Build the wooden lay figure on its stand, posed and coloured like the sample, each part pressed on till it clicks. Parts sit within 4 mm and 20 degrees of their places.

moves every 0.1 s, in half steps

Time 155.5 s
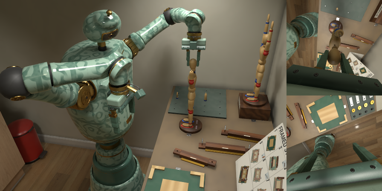C533 R474642425501600500461501408110e404584402 L551644530496598482596499474035e532603608

hold
L500502502
L500510502499500504500
L498518500497500506500
L498520500
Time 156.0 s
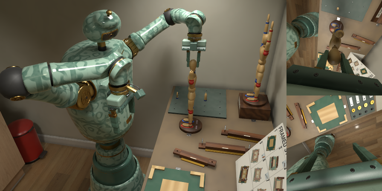C533 R474642425501600500461501408110e404584402 L551646530494598482596501474035e532604608

L500518500
L500516500
L498516500
L500516502
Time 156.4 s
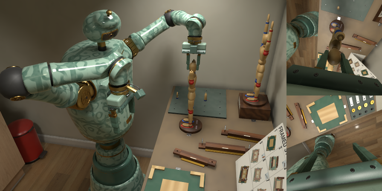C533 R474642425501600500461501408110e404584402 L551649530493598481596501474035e532606609

L500516500
L500510500
L500504500
hold
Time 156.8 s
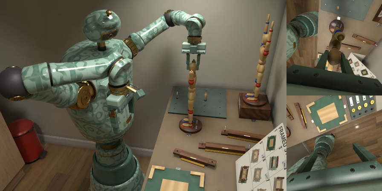C533 R474642425501600500461501408110e404584402 L551649530494598481596501474035e532606609

hold
hold
L500498500
hold
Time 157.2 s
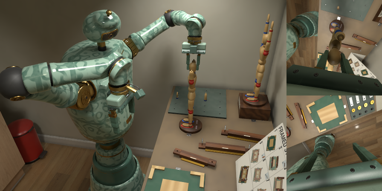C533 R474642425501600500461501408110e404584402 L551649530494598481596501474035e532606609

hold
hold
L498500500500500500515
hold
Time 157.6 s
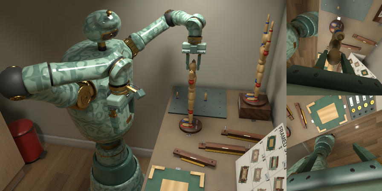C533 R474642425501600500461501408110e404584402 L551649530493598481596501474050e533606609

L500498502
L500480502
L500458502
L503452510
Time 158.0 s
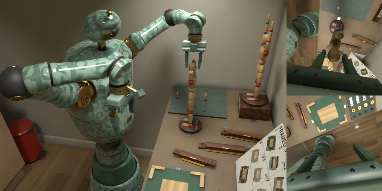C533 R474642425501600500461501408110e404584402 L551645530493598481596501474050e532604608

L506460527
L516482559
L524502588
L526524603
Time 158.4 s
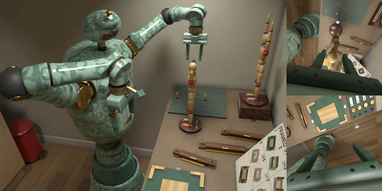C533 R474642425501600500461501408110e404584402 L554641541493598481596501474050e528605615

L526542603
L521562594502498498500
L516578585
L514590577
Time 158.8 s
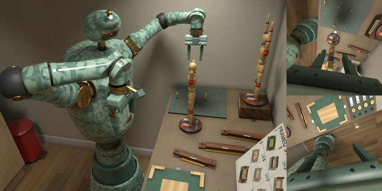C533 R474642425501600500461501408110e404584402 L559652560494598481597501475050e521616628

L510594572
L509596568
L509596566
L509596564
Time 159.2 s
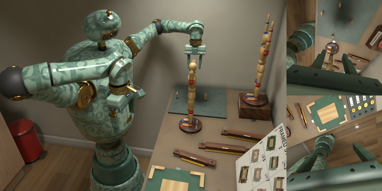C533 R474642425501600500461501408110e404584402 L561672574494598481597501474050e513626636

L509594566
L509596566502498498500
L509594566
L509596566
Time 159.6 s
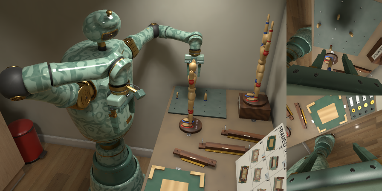C533 R474642425501600500461501408110e404584402 L563692588494598481597501475050e507633640

L509594566
L509594566500498498500
L509594566
L508584560
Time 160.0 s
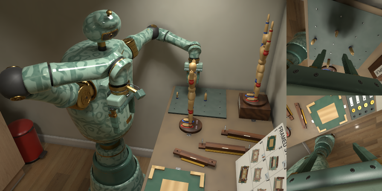C533 R474642425501600500461501408110e404584402 L565710600494598481597501475050e506635641

L508568547502500498500
L506542529
L502516512
L500500502500500498500
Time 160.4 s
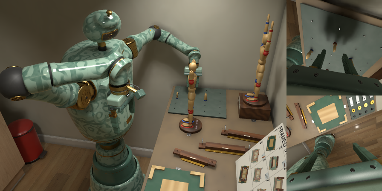C533 R474642425501600500461501408110e404584402 L567722608495598482597501475050e508636639

hold
L500500500500500500478
L500518500500502500500
L498544498500504500500
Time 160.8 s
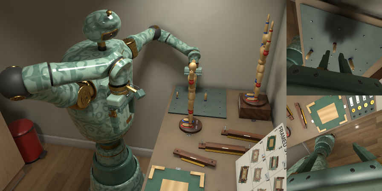C533 R474642425501600500461501408110e404584402 L567723608495598482597500475028e508636639

L498554500
L498550500
L500532500500500498500
L500514500
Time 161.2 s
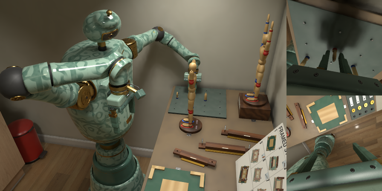C533 R474642425501600500461501408110e404584402 L566733608495598482596500474028e513637636

hold
hold
L498498500500500500472
hold
